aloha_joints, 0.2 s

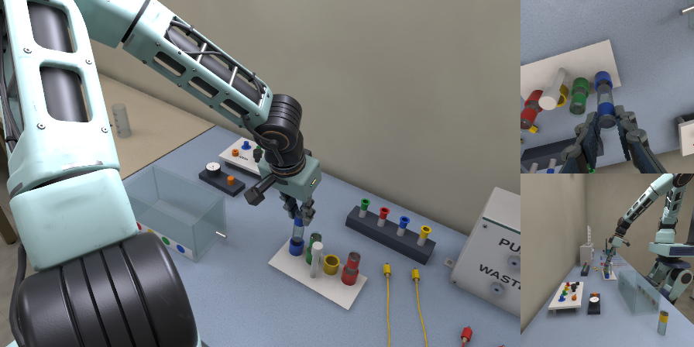R joints 112 -55 114 131 98 39 -66, 480 80 888, 36 0 -93, 0 100 0, 22. Torso joints 390. Base. Camera -39 -191 1443, 64 46 -62, 60 -80 2
[1.952, -0.952, 1.993, 2.278, 1.713, 0.683, -1.160, 0.16, 0.390, 0.000, 0.000, 0.000]

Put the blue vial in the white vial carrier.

[1.942, -0.966, 2.000, 2.279, 1.733, 0.669, -1.163, 0.14, 0.390, 0.000, 0.000, 0.000]
